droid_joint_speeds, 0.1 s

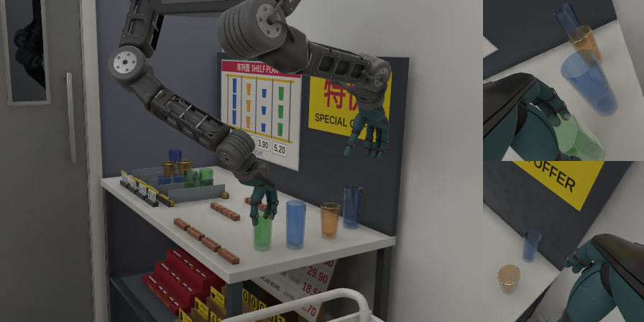R joints -58 2 17 138 32 -54 -11, 194 -284 269, -13 20 -97, 99 -2 -14, 96, tips 15 -12 123, 21 106 124, 4 106 125, -13 107 122. L joints -30 0 -63 75 -71 -63 99, 67 -83 87, 0 0 -100, -99 -10 1, 48, tips 15 -13 124, 24 -77 125, 6 -77 125, -10 -40 65. Torso joints 725. Base. Camera -1003 -910 519, 75 63 -20, 65 -76 1

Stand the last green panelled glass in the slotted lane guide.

[0.00, 0.00, 0.00, 0.00, 0.00, 0.00, 0.00, 0.00, 0.000, 0.000, 0.000, 0.000, 0.000, 0.000, 0.000, 0.000, 0.000, 0.000, 0.000, 0.000, -0.03, 0.03, 0.00, 0.08, 0.01, -0.02, -0.04, 0.66, 0.001, 0.010, 0.007, -0.001, 0.009, -0.004, 0.000, 0.000, 0.000, 0.000, 0.000, 0.000, 0.000, 0.000, 0.000, 0.00]
